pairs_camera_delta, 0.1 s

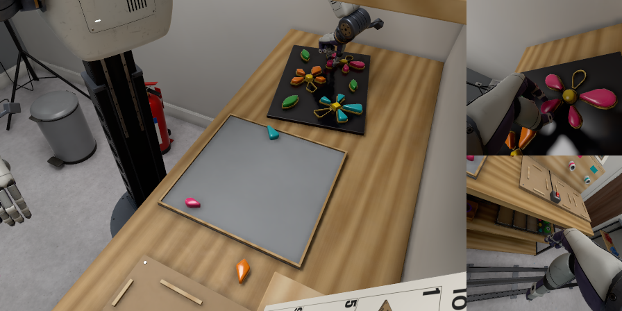R -498 99 797, 2 69 73, 60 58 -56, 96, tips 15 -12 123, 21 106 124, 4 106 125, -13 107 122, -28 104 102. L 360 -347 1262, 3 67 74, 26 71 -66, 11, tips 15 -28 124, 15 -64 126, 7 -45 62, -10 -43 55, -22 -42 50. Base. Camera 724, -2 -69 -73

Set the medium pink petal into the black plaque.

R: position x=+0 y=+0 z=+0 | L: position x=+1 y=+3 z=+3 rotation rx=-0.1 ry=+0.1 rz=+0.0 grip=-11 thumb thumb_x=+1 thumb_y=-9 thumb_z=-2 index index_x=+1 index_y=+9 index_z=-2 middle middle_x=+0 middle_y=+0 middle_z=+1 ring ring_x=+0 ring_y=+1 ring_z=+0 little little_x=+1 little_y=+1 little_z=+1 | base forward=+0 left=+0 turn_left=+0.0
